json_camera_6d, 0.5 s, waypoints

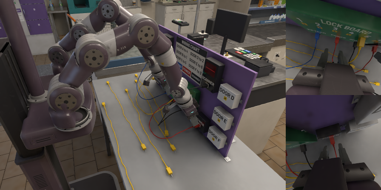R 234 118 865, 42 67 61, 28 54 -79, 34. L 132 -25 1002, 39 67 64, 40 50 -77, 34. Base. Camera 1537, 0 -84 -55
{"right": {"position": [0.234, 0.118, 0.865], "rotation": [0.865, -0.500, -0.040, 0.279, 0.544, -0.791], "gripper": 0.034}, "left": {"position": [0.132, -0.025, 1.002], "rotation": [0.833, -0.549, 0.073, 0.397, 0.501, -0.769], "gripper": 0.034}, "base": [0.000, 0.000, 0.000]}

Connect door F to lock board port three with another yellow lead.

{"right": {"position": [0.200, 0.117, 0.841], "rotation": [0.871, -0.268, -0.412, -0.178, 0.610, -0.772], "gripper": 0.007}, "left": {"position": [-0.023, -0.134, 1.017], "rotation": [0.668, -0.669, 0.326, 0.696, 0.404, -0.594], "gripper": 0.034}, "base": [0.000, 0.000, 0.000]}
